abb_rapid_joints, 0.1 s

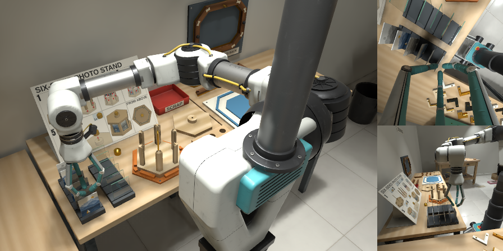R joints 79 6 -93 78 -99 84 75, 467 137 132, -3 0 -100, -100 3 3, 13, tips 0 -13 199, 11 7 199, -11 7 199. Torso joints 456. Camera -220 324 937, 59 -49 -64, -62 -78 3
MoveAbsJ [78.9,5.8,-93.0,77.8,-99.1,84.2,74.7], vmax, fine, tool0;
g_MoveTo 13.5;
Set_thumb [0.0,-13.3,199.4];
Set_index [11.1,6.5,199.0];
Set_middle [-11.3,6.8,199.1];
Set_torso [456.5];

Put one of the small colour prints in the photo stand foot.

MoveAbsJ [78.5,5.7,-93.2,77.5,-99.4,83.8,74.6], vmax, fine, tool0;
g_MoveTo 13.9;
Set_thumb [0.0,-13.5,199.4];
Set_index [11.4,6.8,199.1];
Set_middle [-11.5,7.1,199.2];
